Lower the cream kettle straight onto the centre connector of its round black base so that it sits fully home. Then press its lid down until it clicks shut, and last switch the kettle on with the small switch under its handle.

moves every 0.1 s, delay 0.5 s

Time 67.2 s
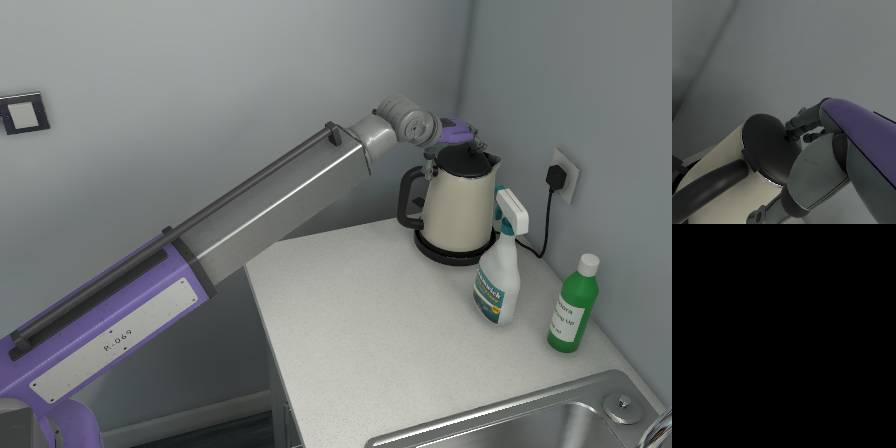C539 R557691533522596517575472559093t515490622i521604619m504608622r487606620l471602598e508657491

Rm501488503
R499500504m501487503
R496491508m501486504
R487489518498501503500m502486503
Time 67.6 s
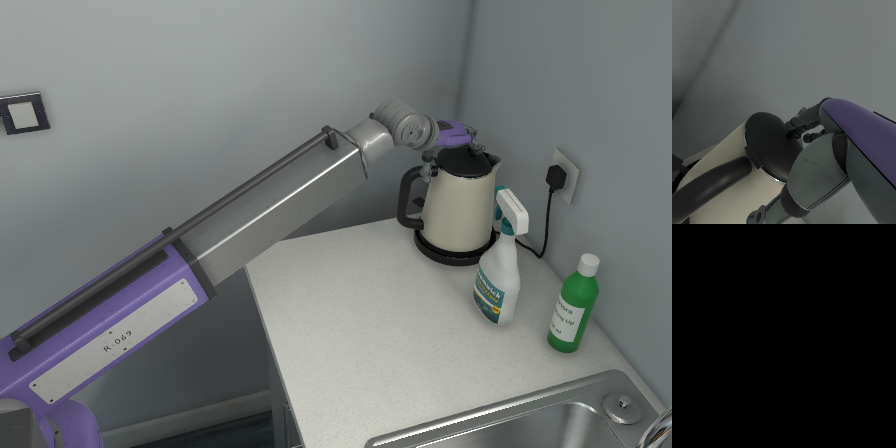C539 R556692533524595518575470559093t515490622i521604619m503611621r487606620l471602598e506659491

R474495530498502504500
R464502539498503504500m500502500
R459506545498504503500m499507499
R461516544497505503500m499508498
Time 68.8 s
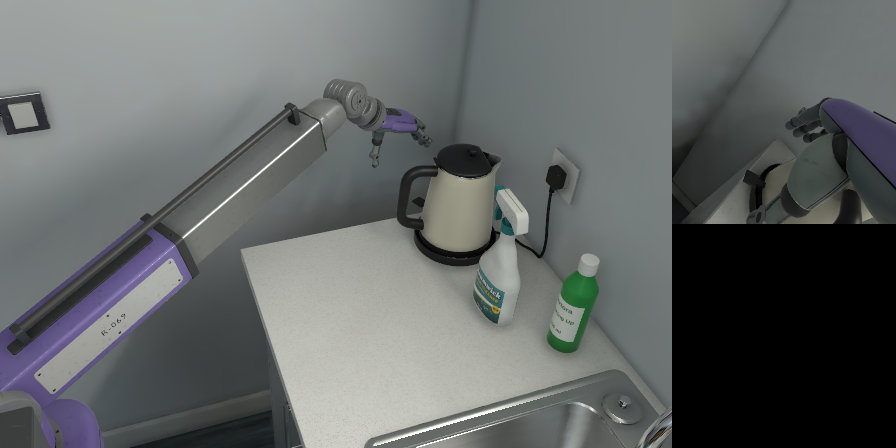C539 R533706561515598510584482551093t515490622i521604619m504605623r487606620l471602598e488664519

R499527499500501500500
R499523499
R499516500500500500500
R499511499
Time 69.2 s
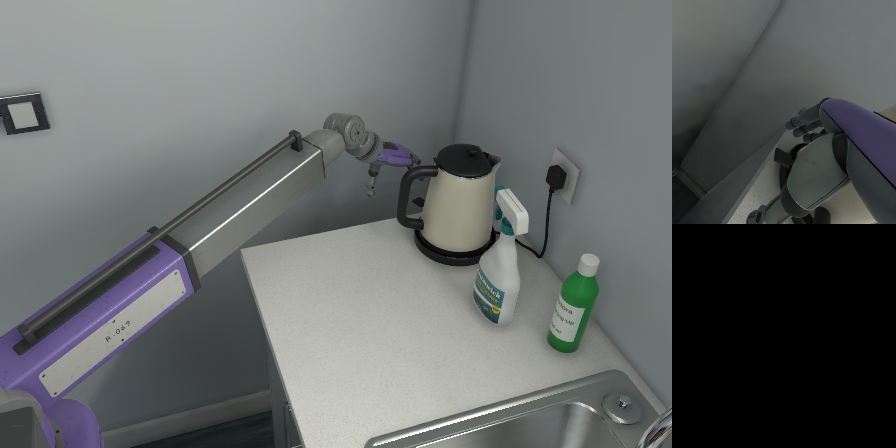C539 R533727562512599507587486548093t515490622i521604619m504605623r487606620l471602598e488682523

R499508499
R500507500
hold
R499499499
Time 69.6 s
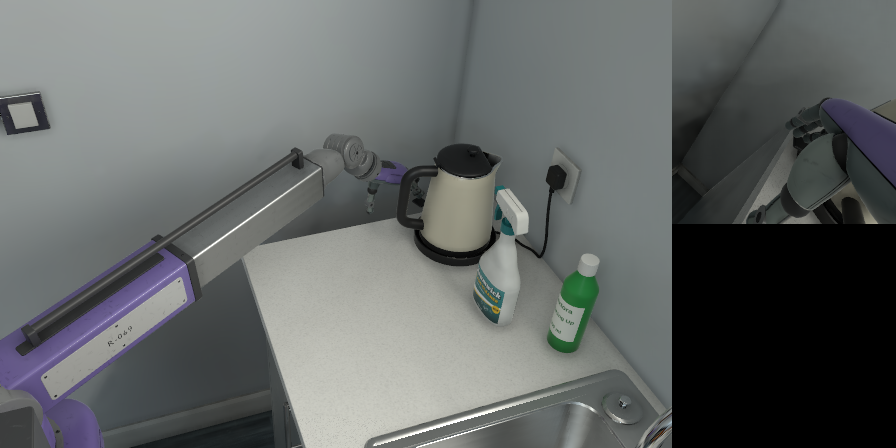C539 R533738562512599507587486547093t515490622i521604619m504605623r487606620l471602598e488693523

Rr500503499
hold
R499497500r500499500
R498486500
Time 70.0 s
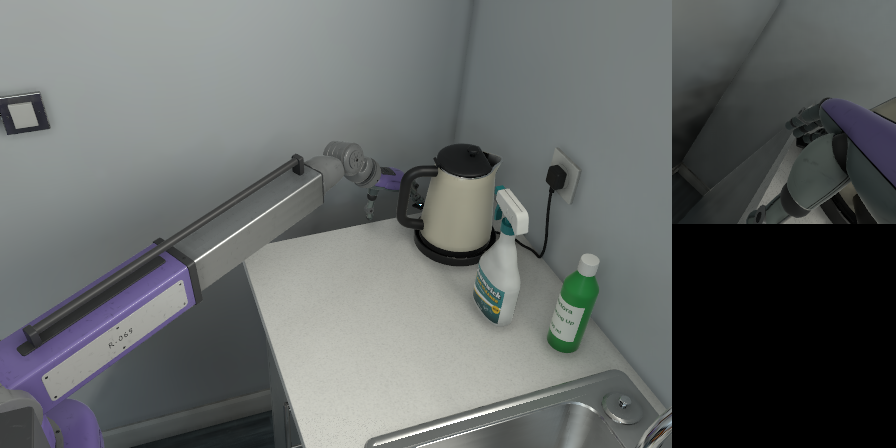C539 R533742562512599507587486547093t515490622i521604619m504605623r487606620l471602598e488697523

R496473499
R488459497
R478451496
R469444495
R465444494
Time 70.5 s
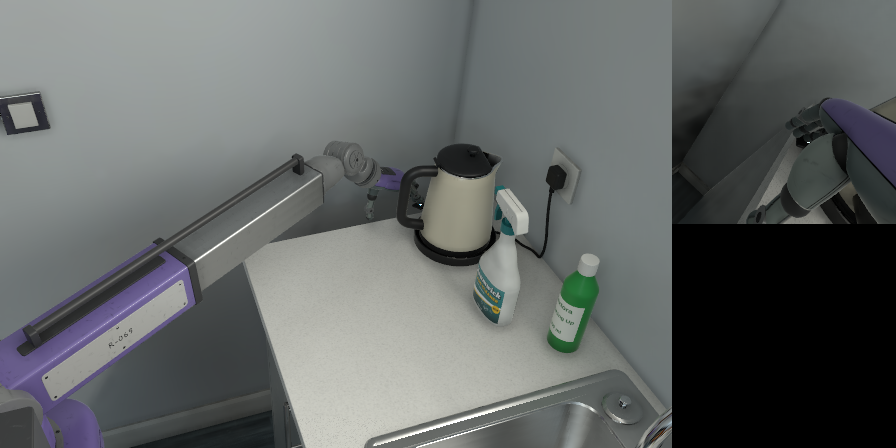C539 R533741562512599507587486547093t515490622i521604619m504605623r487608619l471602598e488697523

R466448494
R470454495
R477465496
R484477497
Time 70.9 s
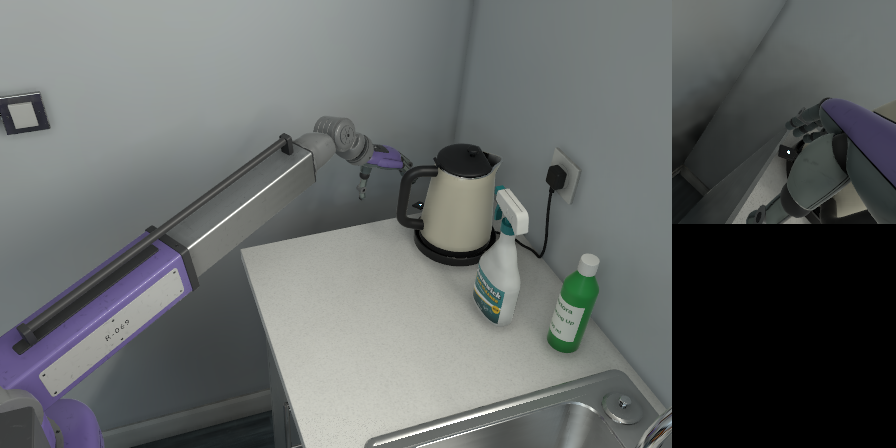C539 R527723561512599507587486547093t515490622i521604619m504605623r488605619l471602598e483684522

R493489498
R498496499
hold
hold
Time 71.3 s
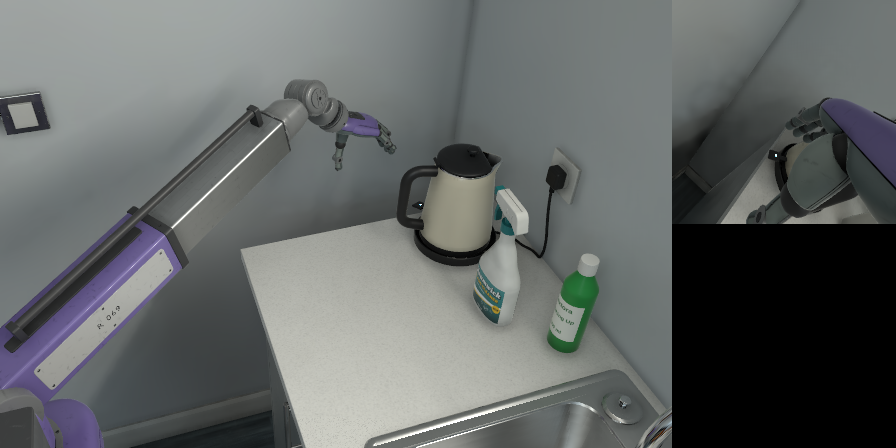C539 R514703559513599507587486547093t515490622i521604619m504605623r488605619l471602598e471665520

hold
hold
hold
hold
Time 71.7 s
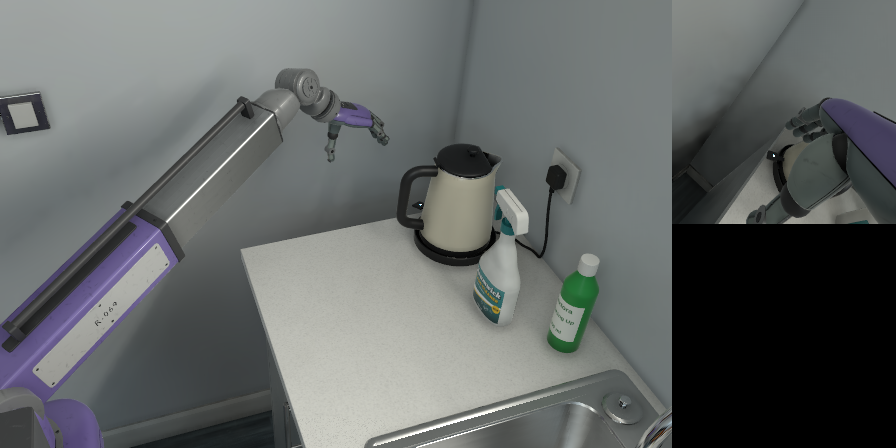C539 R511699558512599507587486547093t515490622i521604619m504605623r488605619l471602598e468660519

hold
hold
hold
hold
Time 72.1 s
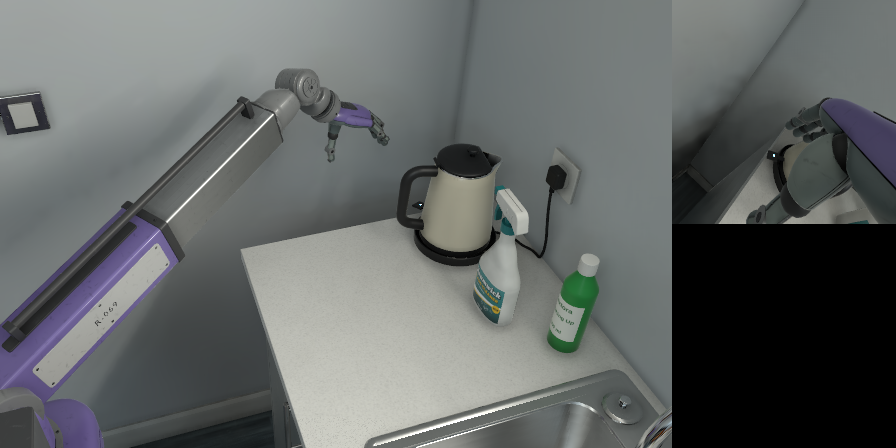C539 R511699558512599507587486547093t515490622i521604619m504605623r488605619l471602598e468660519

hold
hold
hold
hold
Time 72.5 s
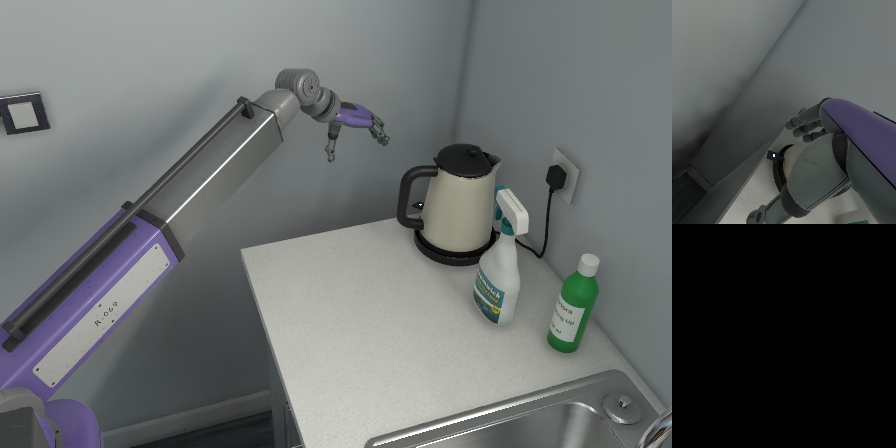C539 R511699558512599507587486547093t515490622i521604619m504605623r488605619l471602598e468660519

done
